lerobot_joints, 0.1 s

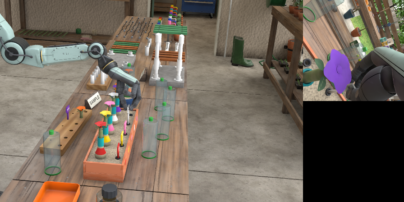R joints -13 30 69 -23 -57 -7, 803 78 142, 18 -43 -88, 96 27 7, 1, tips 19 47 148, 31 67 149, 8 65 150, -14 51 67. Torso joints 743. Base. Camera 1270 -1466 817, -22 90 -37, 97 25 5
{"j1.pos": -12.6, "j2.pos": 30.3, "j3.pos": 69.3, "j4.pos": -23.3, "j5.pos": -56.8, "j6.pos": -6.8, "grip.pos": 0, "thumb_x.pos": 19.2, "thumb_y.pos": 46.5, "thumb_z.pos": 148.3, "index_x.pos": 30.8, "index_y.pos": 67.3, "index_z.pos": 149.4, "middle_x.pos": 7.9, "middle_y.pos": 65.0, "middle_z.pos": 149.9, "ring_x.pos": -14.2, "ring_y.pos": 51.3, "ring_z.pos": 67.5, "t1.pos": 743.1, "forward.pos": 0.0, "left.pos": 0.0, "turn_left.pos": 0.0}

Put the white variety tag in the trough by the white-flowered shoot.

{"j1.pos": -12.5, "j2.pos": 30.2, "j3.pos": 66.6, "j4.pos": -23.8, "j5.pos": -54.2, "j6.pos": -5.7, "grip.pos": 0, "thumb_x.pos": 19.5, "thumb_y.pos": 57.5, "thumb_z.pos": 144.4, "index_x.pos": 30.0, "index_y.pos": 62.9, "index_z.pos": 147.9, "middle_x.pos": 7.5, "middle_y.pos": 59.2, "middle_z.pos": 147.2, "ring_x.pos": -14.3, "ring_y.pos": 51.4, "ring_z.pos": 67.4, "t1.pos": 743.1, "forward.pos": 0.1, "left.pos": 0.0, "turn_left.pos": 0.0}
